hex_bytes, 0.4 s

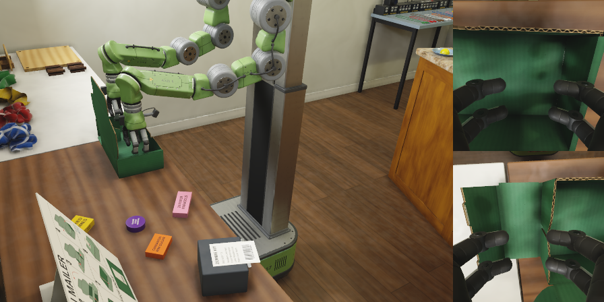R -396 709 1465, 3 100 -7, 47 -7 -88, 40, tips 19 -29 132, 18 27 131, -18 28 131, -18 -28 131. L -296 737 1280, 0 100 -1, 47 -1 -88, 52, tips 19 35 131, 18 -33 132, -18 -32 132, -18 33 132. Base. Camera 800, 2 50 87, 100 -3 0

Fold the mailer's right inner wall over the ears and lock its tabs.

7D850B8A36527EE7FCABE7FF80E7F18008008008008008008008008007F9791AAA7EF7FD8129A88008008008008008008008008008008008007FC800800
